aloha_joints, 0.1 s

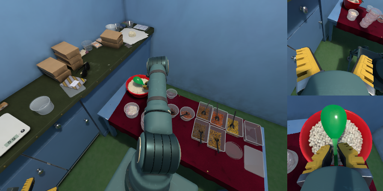R joints 62 63 -20 73 101 47 26, 382 -728 132, 74 -15 -66, -6 -99 15, 10. L joints 48 56 32 126 41 12 34, 441 99 247, 17 -79 -59, -97 -23 2, 87. Torso joints 22. Camera 46 -67 913, 30 -55 -78, -88 -47 0
[0.834, 0.971, 0.556, 2.191, 0.710, 0.217, 0.596, 1.00, 1.075, 1.092, -0.344, 1.280, 1.769, 0.826, 0.458, 0.12, 0.022]

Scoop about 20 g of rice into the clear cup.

[0.834, 0.971, 0.556, 2.190, 0.710, 0.217, 0.596, 1.00, 1.134, 1.128, -0.279, 1.260, 1.863, 0.890, 0.406, 0.05, 0.022]
